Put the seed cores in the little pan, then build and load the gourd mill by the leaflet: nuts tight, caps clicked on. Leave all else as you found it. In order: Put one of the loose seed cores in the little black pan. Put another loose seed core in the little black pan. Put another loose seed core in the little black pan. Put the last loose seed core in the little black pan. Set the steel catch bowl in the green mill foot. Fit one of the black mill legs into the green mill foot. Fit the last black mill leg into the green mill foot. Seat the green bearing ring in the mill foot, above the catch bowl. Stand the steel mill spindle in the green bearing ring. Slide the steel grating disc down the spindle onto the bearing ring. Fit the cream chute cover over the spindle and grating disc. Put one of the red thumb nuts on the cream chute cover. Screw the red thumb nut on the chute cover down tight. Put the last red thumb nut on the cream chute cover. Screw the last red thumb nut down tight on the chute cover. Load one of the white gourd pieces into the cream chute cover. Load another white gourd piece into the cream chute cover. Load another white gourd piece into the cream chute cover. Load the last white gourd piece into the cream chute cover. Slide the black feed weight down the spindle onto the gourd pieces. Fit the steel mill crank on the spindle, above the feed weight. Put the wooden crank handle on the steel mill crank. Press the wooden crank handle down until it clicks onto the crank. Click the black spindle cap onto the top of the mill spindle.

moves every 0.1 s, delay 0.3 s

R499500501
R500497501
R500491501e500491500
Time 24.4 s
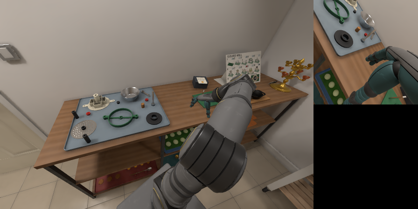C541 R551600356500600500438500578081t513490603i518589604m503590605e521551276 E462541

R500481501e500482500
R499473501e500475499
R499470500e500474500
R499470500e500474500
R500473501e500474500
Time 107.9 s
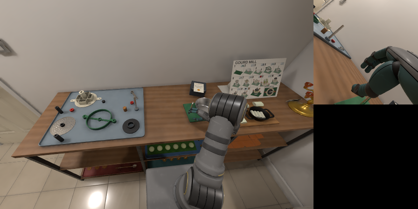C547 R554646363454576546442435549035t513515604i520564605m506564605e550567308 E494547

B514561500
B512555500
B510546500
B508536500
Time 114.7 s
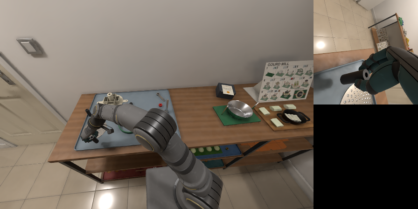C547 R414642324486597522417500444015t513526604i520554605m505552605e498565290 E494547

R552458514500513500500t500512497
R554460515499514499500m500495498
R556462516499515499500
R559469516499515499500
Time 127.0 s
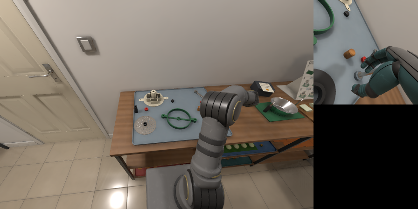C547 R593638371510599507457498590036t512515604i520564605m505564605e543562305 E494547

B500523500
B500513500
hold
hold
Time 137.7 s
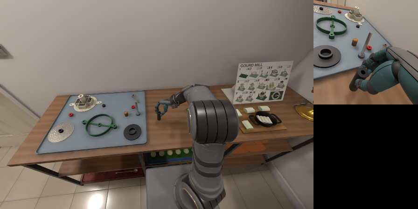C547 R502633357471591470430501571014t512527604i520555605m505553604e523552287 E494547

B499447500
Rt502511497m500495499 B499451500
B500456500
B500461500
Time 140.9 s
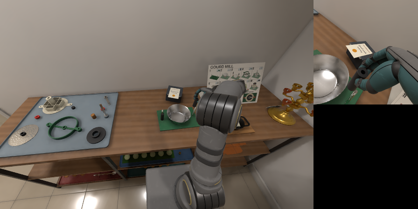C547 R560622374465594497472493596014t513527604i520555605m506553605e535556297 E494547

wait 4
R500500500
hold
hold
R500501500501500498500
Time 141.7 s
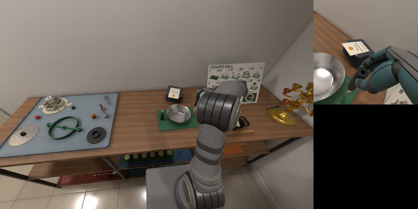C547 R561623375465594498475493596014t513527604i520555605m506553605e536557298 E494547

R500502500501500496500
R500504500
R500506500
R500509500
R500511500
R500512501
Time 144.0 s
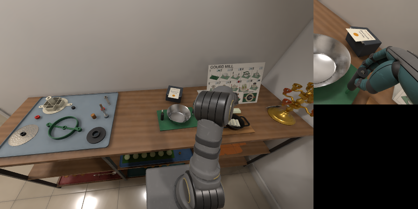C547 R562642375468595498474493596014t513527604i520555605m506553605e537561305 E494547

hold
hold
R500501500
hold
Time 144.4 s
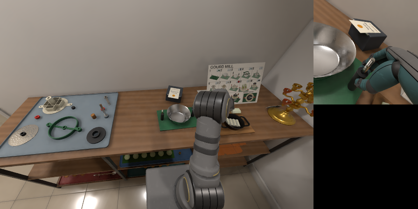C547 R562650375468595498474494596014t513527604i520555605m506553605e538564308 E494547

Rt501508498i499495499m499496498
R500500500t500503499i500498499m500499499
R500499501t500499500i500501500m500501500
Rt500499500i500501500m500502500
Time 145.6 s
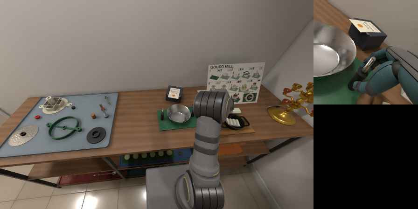C547 R562650375468595498474494596028t513520604i521561605m506560605e538564309 E494547

R508476501
R511466501
R512460499t500496501i500503500m500504501
R509454495
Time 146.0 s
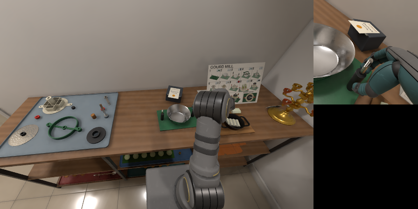C547 R562648375468595498474494596031t513518604i520562605m506561605e538564308 E494547

R506456489
R504468481
R503483478
R502494484
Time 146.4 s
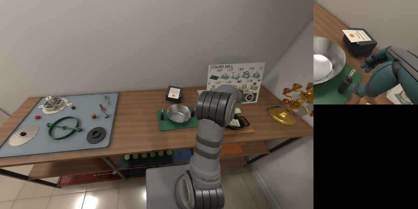C547 R566634374468595498474493596037t513515605i520564605m506564606e538561304 E494547

hold
hold
R500500500
hold
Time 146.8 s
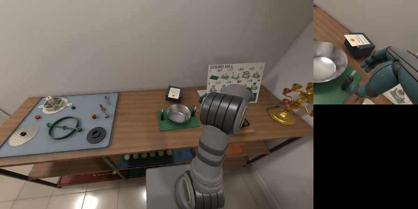C547 R567627368468595498474493596038t513514605i520565605m506565606e538556296 E494547

hold
B500503500
B500509500
B500515500
B500521500
B500526500
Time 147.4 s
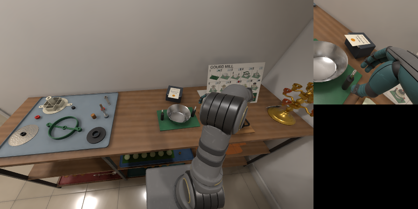C547 R567627368468595498474493596038t513514605i520565605m506565606e537556296 E494547

B500532500
B500537500
B500542500
B500547500
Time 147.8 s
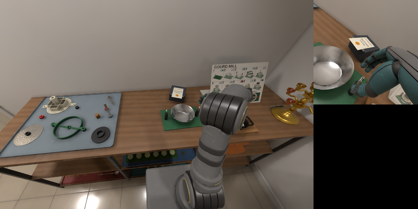C547 R567627368468595498474493596038t513514605i520565605m506565606e537556296 E494547

B501552500
B501556500
B500560500
B500563500
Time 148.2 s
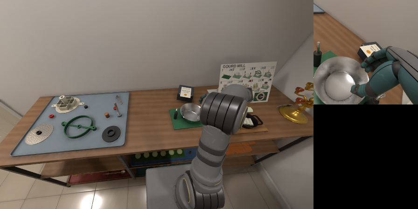C547 R567627368468595498474493596038t513514605i520565605m506565606e537556296 E494547

B500566500
B500569500
B500572500
B501574501
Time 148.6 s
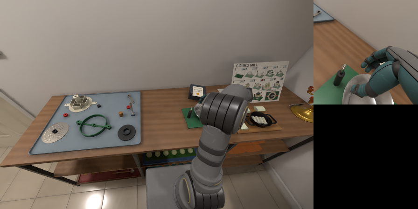C547 R567627368468595498474493596038t513514605i520565605m506565606e538556296 E494547

B501576501
B500577500
B500577500
B500577500
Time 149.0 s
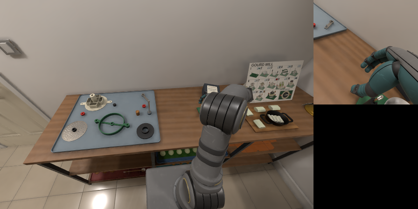C547 R567627368468595498474493596038t513514605i520565605m506565606e538556296 E494547

B501578500
B501577500
B500576500
B500574500
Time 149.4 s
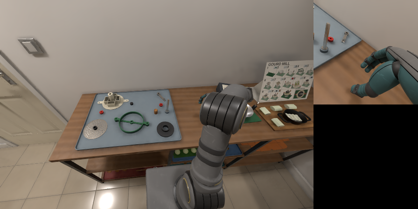C547 R567627368468595498474493596038t513514605i520565605m506565606e538556296 E494547

B500572500
B500570500
B500568500
B501564500
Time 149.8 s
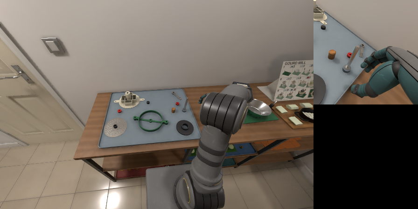C547 R567627368468595498474493596038t513514605i520565605m506565606e538556296 E494547

B501560500
B500557500
B500553500
B500548500
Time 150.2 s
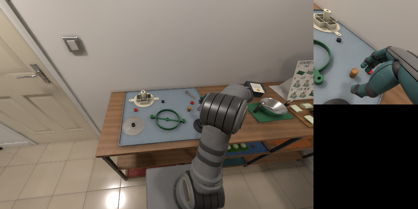C547 R567627368468595498474493596038t513514605i520565605m506565606e538556296 E494547

B500543500
B500538500
B500533500
B500527500
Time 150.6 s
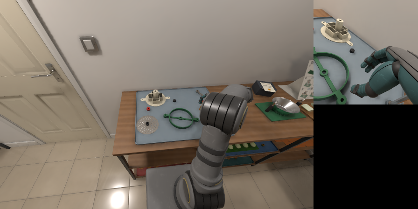C547 R567627368468595498474494596038t513514605i520565605m506565606e538556296 E494547

B500522500
B500516501
B500511500
hold
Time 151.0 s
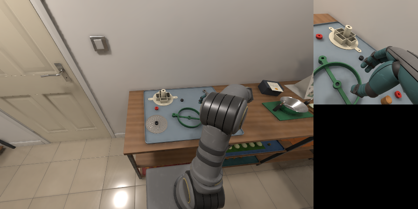C547 R567627368468595498474494596038t513514605i520565605m506565606e538556296 E494547

hold
hold
hold
hold
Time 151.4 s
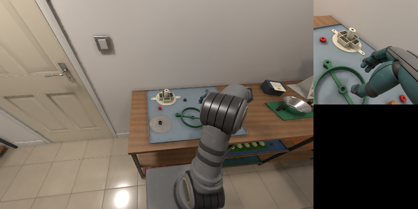C547 R567627368468595498474494596038t513514605i520565605m506565606e538556296 E494547

R497510502500505496500
R494521505500510493500
R491533507499515488500
R489541509498519485500
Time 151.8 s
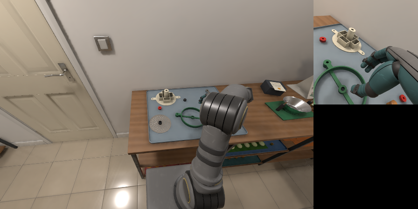C547 R567627368468595498474493596038t513514605i520565605m506565606e538556296 E494547

R487546509498521483500
R487546509498522483500
R488542508497519485500
R491534506497516487500
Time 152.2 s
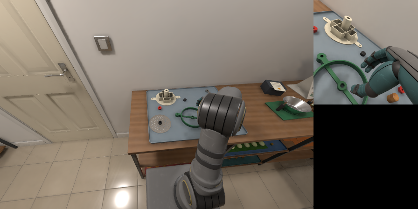C547 R564637370478598501489497599038t513514605i520565605m506565606e535555294 E494547

R494522504498510492500
hold
hold
hold
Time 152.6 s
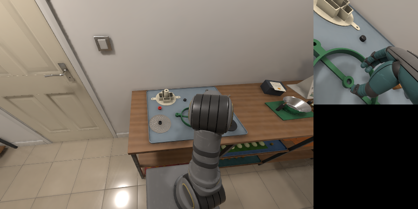C547 R561652373497600500512500599038t513514605i520565605m506565606e529556296 E494547

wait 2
R500501501
R501507500
R501515500
R501520500e497509514
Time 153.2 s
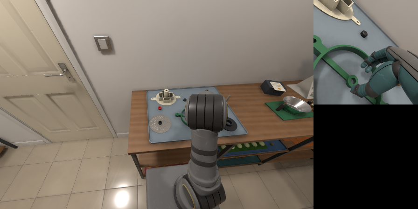C547 R560655373500600500516500599038t513514605i520565605m506565606e528556297 E494547

R501520500t500505500i500497500m500496500
R501514501t500507500i500495500m500494500
R501508500i500495500
Rt500506500i500495500m500494500
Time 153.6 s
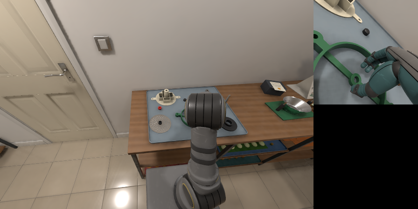C547 R561659373500600500516500599038t513514605i520565605m506565606e528558299 E494547

R500502500t500501500i500495500m500494500
Ri500495500m500494500
Ri500495500m500494500
R500501501i500495500m500494500
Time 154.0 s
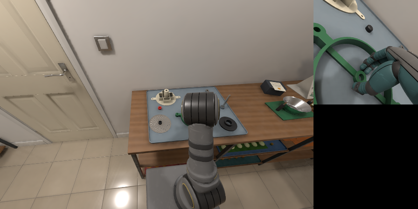C547 R561662373500600500516500599027t513519605i520560605m506559606e527560302 E494547

Ri500495500m500499500
R500500500i500494500
Rt500504499i500499499m500498499
Rt500510498i499497499m499495498
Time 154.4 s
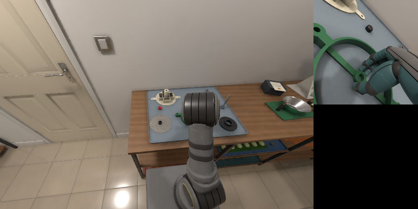C547 R561662373500600500516500599022t513519605i520554606m506553606e527560302 E494547

Rt501517496i499494497m499492497
Rt501519494i499491497m499491496
Rt501518495
Rt501518495
R500498500t500513497i498494498m500493497
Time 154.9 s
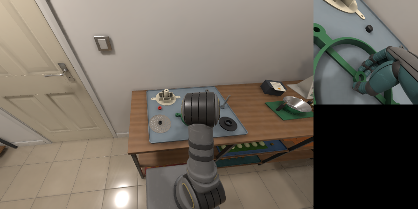C547 R561662373500600500516500599019t513520605i520552605m505552605e527560302 E494547

R501489500
R502477500t500513497m500493498
R506462501500499500500i499494498
R511452502500497500500m500493497
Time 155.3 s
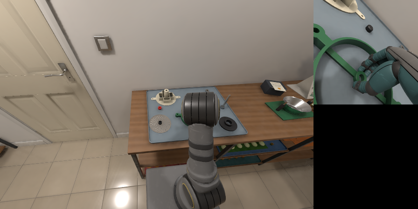C547 R561662373500600500516500599018t513521605i520551605m505552605e527560302 E494547

R517446503500496500500t501516496i499493498m500492496
R520444502500496500500t501517496i499492498m500491496
R521444502499496500500t501518495
R521445503499495500500i499492497e502495488
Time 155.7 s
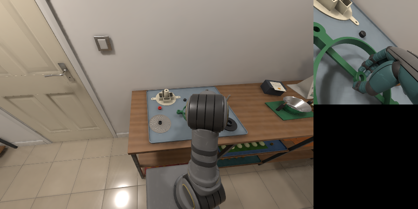C547 R562651373500600500514500599018t513521605i520551605m505552606e528556295 E494547

R519451503499496499500e501497493
R515459503500496499500e501498496
R509474501
R504487501
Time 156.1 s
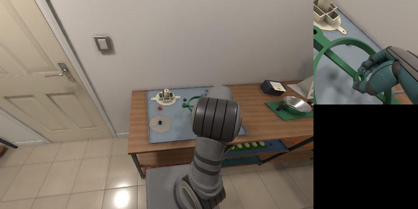C547 R569632374500600500509500600018t513521605i520551605m506552606e530553289 E494547

hold
hold
hold
B500498500
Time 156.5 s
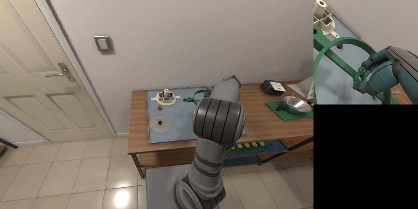C547 R573621375501600500506500600018t513521605i520551605m506552606e530552288 E494547

B500493500
R501500500 B500485500
B500476500
B500468500
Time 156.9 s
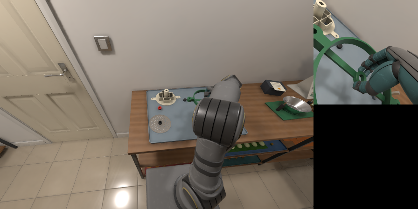C547 R573621375501600500506500600018t513521605i520551605m506552606e530552288 E494547

B500461500
B500454500
B500447500
B500441500
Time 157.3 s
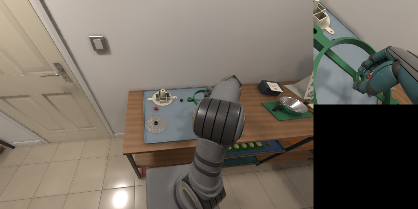C547 R573621375501600500506500600018t513521605i520551605m506552606e531552288 E494547

B499437500
B499433500
B500429500
B500427500
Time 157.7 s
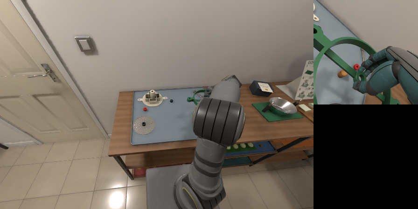C547 R573621375501600500506500600018t513521605i520551605m506552606e530552288 E494547

B500426500
B500426500
B500426500
Rt503518495m499490496 B499428500
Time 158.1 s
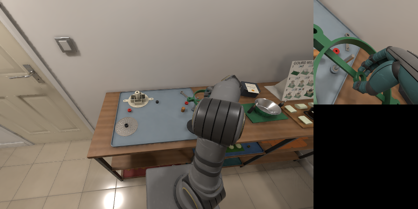C547 R573621375501600500506500600018t513521605i520551605m506552606e530552287 E494547

B499431500
B500435500
B500439500
B500444500
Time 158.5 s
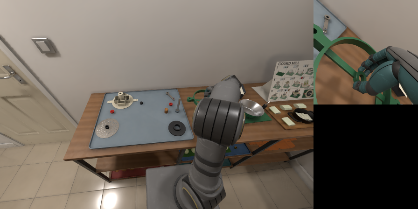C547 R573621375501600500506500600018t513521605i520551605m506552606e530552287 E494547

B500450500
B500457499
B500464499
B500472500
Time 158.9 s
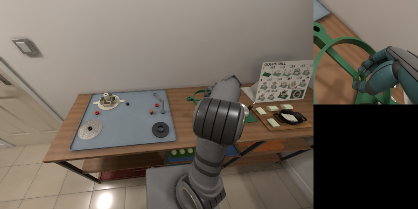C547 R573621375501600500506500600017t514521605i520551605m505551606e530552288 E494547

B500480500
Rt500518495 B500488500
hold
hold
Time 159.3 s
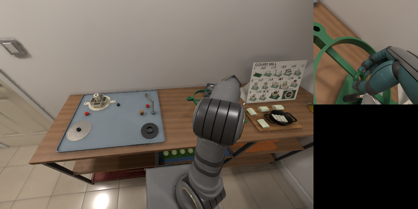C547 R573621375500600500506500600017t514521605i520551605m505551606e530552288 E494547

hold
hold
hold
R512500503500499500500
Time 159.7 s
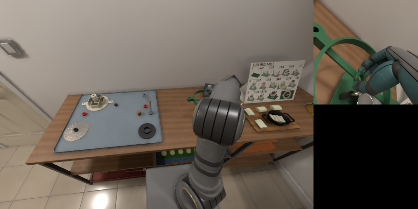C547 R573621375501600500506500600017t513521605i520551605m505551606e530552288 E494547

R524500505500497499500
R541499508500496499500
R550500510500495498500
R556502509500494498500
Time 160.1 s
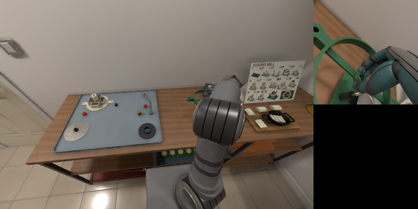C547 R573621375501600500505500600017t513521605i520551605m505551606e530552288 E494547

R557507508500494498500
R554516505500494498500
R550524504501495498500
R542528502501496499500e530526523
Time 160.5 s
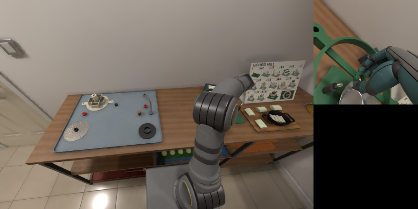C547 R589621378503600500500500600017t513521605i520551605m505551606e535558300 E494547

R534526501501497499500
R521517501
hold
hold
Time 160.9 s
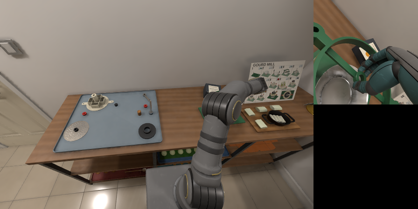C547 R607628380504600500493500600017t513521605i520551605m505551606e547567309 E494547

R500499500
hold
hold
R499500500
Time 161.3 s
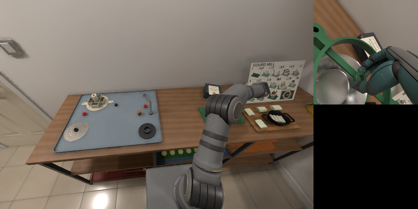C547 R612633380505600500492500600017t513521605i520551605m505551606e551571312 E494547

R499501500
R499503500
R499505500
R500507500
R500508500
R500509500
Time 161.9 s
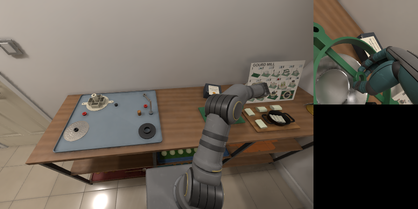C547 R612634380505600501492500600017t513521605i520551605m505551606e551571312 E494547

R500510500
R500510500
R500510500
hold
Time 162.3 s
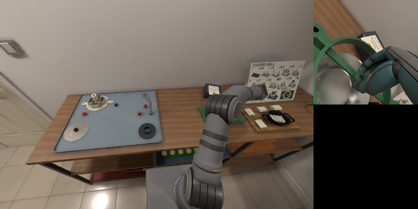C547 R612637380505600501492500600017t513521605i520551605m505551606e551571313 E494547

hold
R500500500
hold
hold
